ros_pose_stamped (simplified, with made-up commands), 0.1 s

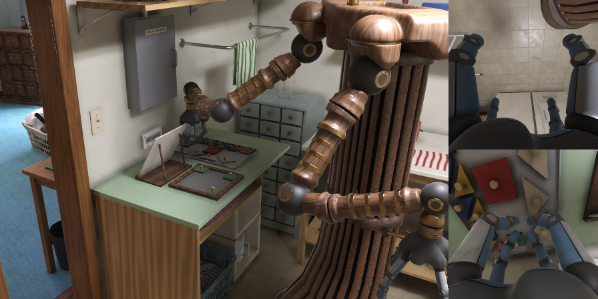R 478 -759 66, -1 2 -100, 98 -19 -1, 30, tips 0 -25 179, 25 0 179, 0 25 179, -25 0 179. L 80 622 137, 0 0 -100, 0 -100 0, 195, tips 0 110 179, 110 0 179, 0 -110 179, -110 0 179. Base. Camera 823 1430 959, -21 -89 -39, -97 23 1
right_pose: {position: {x: 0.4784, y: -0.7591, z: 0.0662}, orientation: {x: -0.770, y: -0.638, z: -0.002, w: 0.011}}
right_gripper: {position: 0.0302}
right_thumb: {thumb_x: 0.0000, thumb_y: -0.0251, thumb_z: 0.1787}
right_index: {index_x: 0.0247, index_y: -0.0003, index_z: 0.1792}
right_middle: {middle_x: 0.0002, middle_y: 0.0247, middle_z: 0.1787}
right_ring: {ring_x: -0.0249, ring_y: -0.0002, ring_z: 0.1786}
left_pose: {position: {x: 0.0798, y: 0.6219, z: 0.1369}, orientation: {x: 1.000, y: 0.000, z: 0.000, w: 0.002}}
left_gripper: {position: 0.1954}
left_thumb: {thumb_x: 0.0000, thumb_y: 0.1097, thumb_z: 0.1789}
left_index: {index_x: 0.1098, index_y: 0.0000, index_z: 0.1788}
left_middle: {middle_x: 0.0000, middle_y: -0.1098, middle_z: 0.1788}
left_ring: {ring_x: -0.1098, ring_y: 0.0000, ring_z: 0.1788}
base: {forward: 0.0000, left: 0.0000, turn_left: 0.000}

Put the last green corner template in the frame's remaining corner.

right_pose: {position: {x: 0.4975, y: -0.8144, z: 0.0654}, orientation: {x: -0.721, y: -0.693, z: 0.000, w: -0.001}}
right_gripper: {position: 0.0300}
right_thumb: {thumb_x: 0.0000, thumb_y: -0.0252, thumb_z: 0.1787}
right_index: {index_x: 0.0248, index_y: -0.0003, index_z: 0.1792}
right_middle: {middle_x: 0.0002, middle_y: 0.0246, middle_z: 0.1788}
right_ring: {ring_x: -0.0250, ring_y: -0.0002, ring_z: 0.1786}
left_pose: {position: {x: 0.0797, y: 0.6217, z: 0.1368}, orientation: {x: 1.000, y: 0.000, z: 0.000, w: 0.001}}
